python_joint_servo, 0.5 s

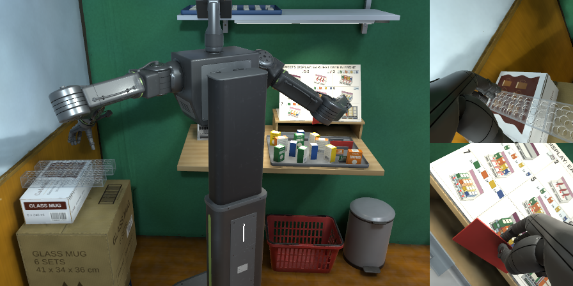R joints -53 33 61 83 109 -36 -66, 182 -699 138, 33 -21 -92, 88 -28 38, 0, tips 15 54 95, 19 63 106, 5 37 63, -9 34 55, -18 32 50. L joints 94 109 -122 134 32 -54 72, 341 429 182, 0 0 -100, -90 -43 0, 81, tips 13 10 103, 18 -89 104, 3 -90 105, -11 -90 102, -24 -88 86. Torso joints 841. Base. Camera -1145 663 802, 80 -45 -40, -49 -87 0
right.servo_j([-0.917, 0.584, 1.073, 1.440, 1.903, -0.630, -1.153])
right.gripper.move(0.000)
right.move_thumb(0.015, 0.054, 0.095)
right.move_index(0.019, 0.063, 0.106)
right.move_middle(0.005, 0.037, 0.063)
right.move_ring(-0.009, 0.034, 0.055)
right.move_little(-0.018, 0.032, 0.050)
left.servo_j([1.646, 1.897, -2.121, 2.341, 0.561, -0.948, 1.256])
left.gripper.move(0.081)
left.move_thumb(0.013, 0.010, 0.103)
left.move_index(0.018, -0.089, 0.104)
left.move_middle(0.003, -0.090, 0.105)
left.move_ring(-0.011, -0.090, 0.102)
left.move_little(-0.024, -0.088, 0.086)
torso.move(0.841)
base.move(0.000, 0.000, 0.000)

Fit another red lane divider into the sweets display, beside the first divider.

right.servo_j([-0.860, 0.455, 0.962, 1.789, 1.847, -0.793, -1.255])
right.move_thumb(0.016, 0.058, 0.092)
right.move_index(0.017, 0.059, 0.106)
right.move_middle(0.006, 0.037, 0.063)
left.servo_j([1.646, 1.897, -2.120, 2.341, 0.562, -0.949, 1.255])
